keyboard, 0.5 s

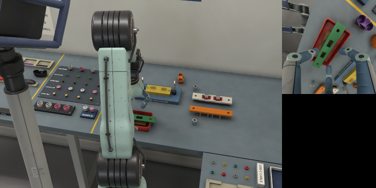R -51 923 997, 2 100 6, 23 -6 97, 60, tips 0 -38 146, 33 19 146, -33 18 146. Base. Camera 1002, -1 65 76, 100 2 0

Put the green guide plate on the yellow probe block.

> a1 f9 s1
